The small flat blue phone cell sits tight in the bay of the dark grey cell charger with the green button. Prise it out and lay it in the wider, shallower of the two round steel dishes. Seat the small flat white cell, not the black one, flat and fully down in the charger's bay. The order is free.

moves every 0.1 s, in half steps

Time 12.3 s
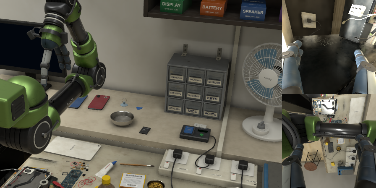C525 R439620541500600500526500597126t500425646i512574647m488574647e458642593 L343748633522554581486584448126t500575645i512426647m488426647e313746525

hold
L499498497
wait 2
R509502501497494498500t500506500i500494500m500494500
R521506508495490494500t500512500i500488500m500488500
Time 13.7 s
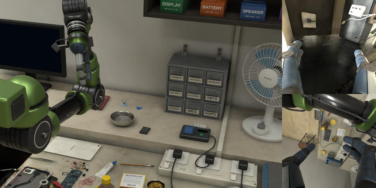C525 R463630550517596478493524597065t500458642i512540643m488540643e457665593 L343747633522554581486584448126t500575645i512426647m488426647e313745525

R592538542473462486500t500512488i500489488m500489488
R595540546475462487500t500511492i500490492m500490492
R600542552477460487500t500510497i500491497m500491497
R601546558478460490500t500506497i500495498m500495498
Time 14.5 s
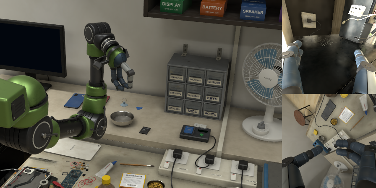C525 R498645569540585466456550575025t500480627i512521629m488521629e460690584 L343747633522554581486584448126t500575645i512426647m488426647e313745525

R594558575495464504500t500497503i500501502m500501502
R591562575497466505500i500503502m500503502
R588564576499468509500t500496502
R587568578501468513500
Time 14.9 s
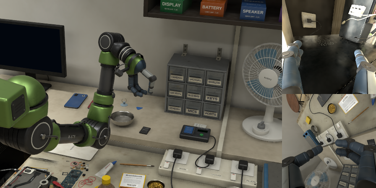C525 R514656582543586471440550563028t500477630i512522630m488522630e463696579 L343747633522554581486584448126t500575645i512426647m488426647e313745525

R585570578503470517500
R582572579505470518500
R580574577505472521500
R578576576508474523500
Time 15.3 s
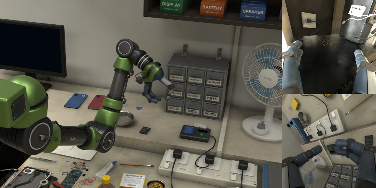C525 R529669596537591479425542551029t500476630i512522630m488522630e468697576 L343747633522554581486584448126t500575645i512426647m488426647e313745525

R577578575509474526500
R575580574509474528500
R574582576510474531500
R571582573512476532500
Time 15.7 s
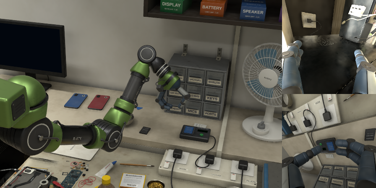C525 R542683609523596487413526541029t500476630i512522630m488522630e475693573 L343747633522554581486584448126t500575645i512426647m488426647e313745525

R564576566513476531500
R552566558513478526500
R540550545514482519500
R526534533511488512500
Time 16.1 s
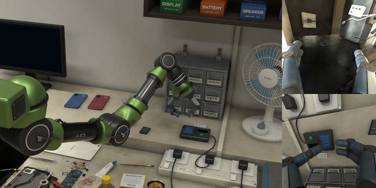C525 R552696620507600495405508530029t500476630i512522630m488522630e481686572 L343747633522554581486584448126t500575645i512426647m488426647e313745525

R515516517
hold
R502498501503498499500
hold
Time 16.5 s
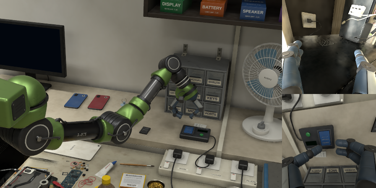C525 R554699622504600498404505528029t500476630i512522630m488522630e483684572 L343747633522554581486584448126t500575645i512426647m488426647e313745525

hold
R501506498
R504516498
R508530498
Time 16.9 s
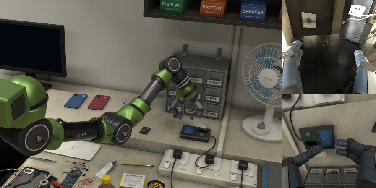C525 R554700622505600499404505527029t500476630i512522630m488522630e483685571 L343747633522554581486584448126t500575645i512426647m488426647e313745525

R513540499500498500500
R514544497
R511540498
R507528497501498498500
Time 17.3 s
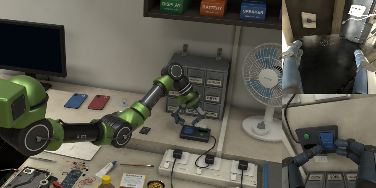C525 R557708622504600498404504526029t500476630i512522630m488522630e483687570 L343747633522554581486584448126t500575645i512426647m488426647e313745525

R504518498
hold
hold
hold
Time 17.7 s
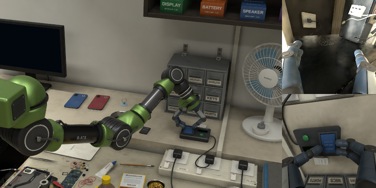C525 R557710622505600499403505526029t500476630i512522630m488522630e483689569 L343747633522554581486584448126t500575645i512426647m488426647e313745525

hold
hold
hold
R495494497
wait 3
R497498501
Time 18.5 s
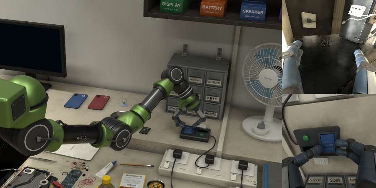C525 R557710622505600499403505526029t500476630i512522630m488522630e482689569 L343747633522554581486584448126t500575645i512426647m488426647e313745525

R497502501
R497506501
R498508499
R498510499
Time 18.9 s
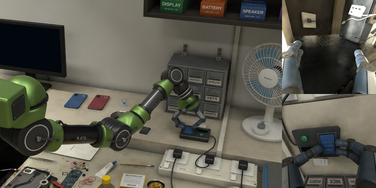C525 R557711622505600499403505526029t500476630i512522630m488522630e482689569 L343747633522554581486584448126t500575645i512426647m488426647e313745525

R498510499
R498510499
R497510498
R497508498
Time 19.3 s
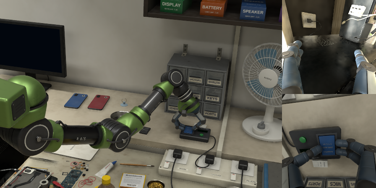C525 R557713622505600499403505526029t500476630i512522630m488522630e482690569 L343747633522554581486584448126t500575645i512426647m488426647e313745525

R498498499
R498496499
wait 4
Rt500502500i500499500m500499500
Rt500505500i500495500m500495500
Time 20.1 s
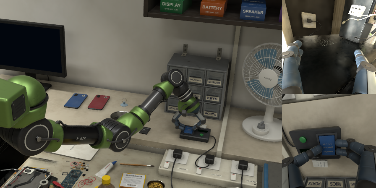C525 R557713622505600499403505526029t500477629i512522630m488522630e482690569 L343747633522554581486584448126t500575645i512426647m488426647e313745525

Rt500505500
Rt500505500i500495500m500495500
Rt500501499i500499500m500499500
R497500498t500504498i500498499m500498499
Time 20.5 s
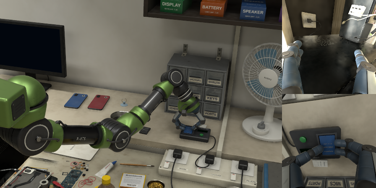C525 R557713622505600499403505526023t500479630i512519631m488519631e482690569 L343747633522554581486584448126t500575645i512426647m488426647e313745525

Rt500504497i500498498m500498498
Rt500505497i500497498m500497498
R498500499t500505498
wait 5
R498496499
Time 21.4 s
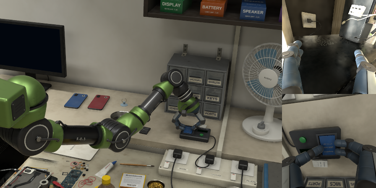C525 R557713622505600499403505526023t500480630i512520630m488520630e482690569 L343747633522554581486584448126t500575645i512426647m488426647e313745525

R498492499
R498484499
R497476498
R493464500
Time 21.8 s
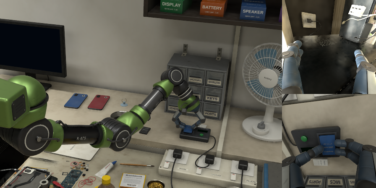C525 R557711622505600499403505526023t500480630i512520630m488520630e482690569 L343747633522554581486584448126t500575645i512426647m488426647e313745525

R483456503500500500500
R458454512499498502500
R428460520497494501500
R401474531497490501500
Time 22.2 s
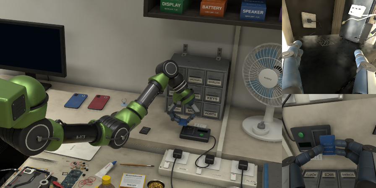C525 R549704625505600498403505524023t500480630i512520630m488520630e480689571 L343747633522554581486584448126t500575645i512426647m488426647e313745525

R387486536496486499500
R382494537494484501500
R380498536494484501500
R379498538494484501500
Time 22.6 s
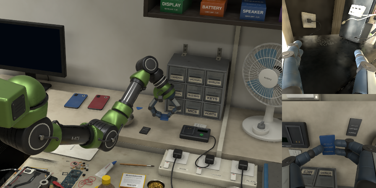C525 R529703632505600496401506515023t500480630i512520630m488520630e470695576 L343747633522554581486584448126t500575645i512426647m488426647e313745525

R379498538494484501500
R381498539494484501500
R382498537496484502500
R382498537496484502500
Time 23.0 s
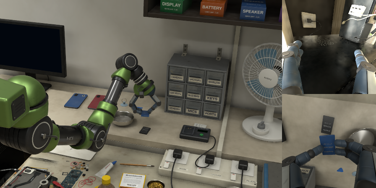C525 R509703639505600494400506505023t500480630i512520630m488520630e460699580 L343747633522554581486584448126t500575645i512426647m488426647e313745525

R383500536496484502500
R394506534494484501500
R411510526494484501500
R439516518494486501500
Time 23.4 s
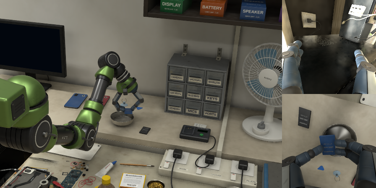C525 R492704645506599491400505495023t500480630i512520630m488520630e450700583 L343747633522554581486584448126t500575645i512426647m488426647e313745525

R464518509497490501500
R485514504499494502500
hold
hold
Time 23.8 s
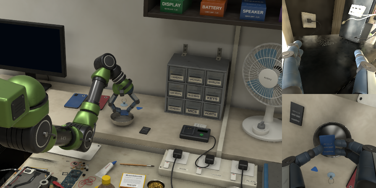C525 R489707646505599490400504491023t500480630i512520630m488520630e447702583 L343747633522554581486584448126t500575645i512426647m488426647e313745525

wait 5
R501500498
hold
hold
R498506496
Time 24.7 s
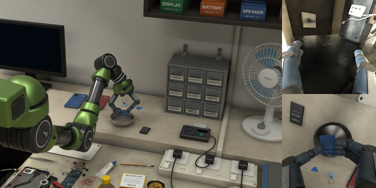C525 R489707646505599490400504491023t500480630i512520630m488520630e447702583 L343747633522554581486584448126t500575645i512426647m488426647e313745525

R497514493
R495524494
R495528494501500498500
R496528495
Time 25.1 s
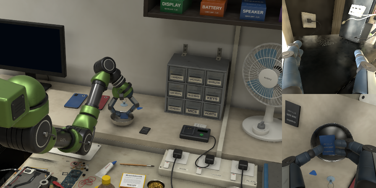C525 R488711645505599491400505491023t500480630i512520630m488520630e446704581 L343747633522554581486584448126t500575645i512426647m488426647e313745525

R498524496
R498518499
R498512499
hold
